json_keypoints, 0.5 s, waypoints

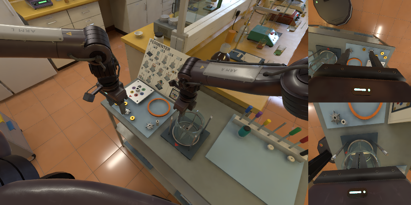R 551 10 169, 1 1 -100, 90 -43 0, 3. L 428 278 272, 0 0 -100, 35 93 0, 61. Base. Camera 130 25 747, 60 18 -78, 29 -96 0
{"right": {"points": [549.6, 9.1, 288.6, 540.4, 14.8, 168.6, 560.7, 5.0, 168.7]}, "left": {"points": [428.6, 277.7, 391.9, 442.8, 315.2, 271.9, 414.2, 239.9, 272.0]}, "base": [0.0, 0.0, 0.000]}

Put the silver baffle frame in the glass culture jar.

{"right": {"points": [549.6, 8.7, 270.1, 533.3, 17.3, 150.1, 567.1, 1.0, 150.2]}, "left": {"points": [428.2, 277.6, 392.6, 442.3, 315.1, 272.5, 413.7, 239.8, 272.7]}}
